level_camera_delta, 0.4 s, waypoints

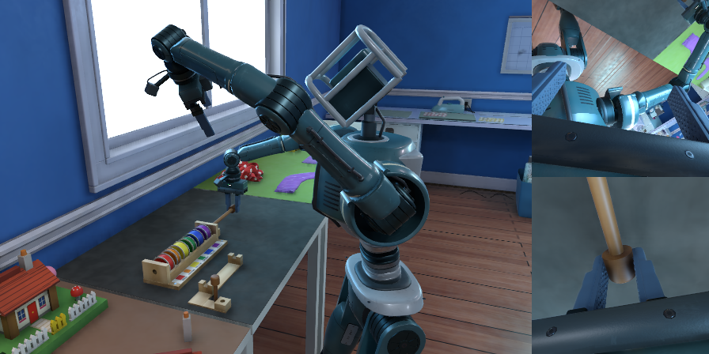R -135 648 1604, -1 100 1, -93 -1 37, 27. L -145 183 1059, 28 83 49, -15 -46 87, 110. Base. Camera 694, 0 31 95, 100 1 0

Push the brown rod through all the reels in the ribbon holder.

R449500370499500500473 L500500500 B500500500
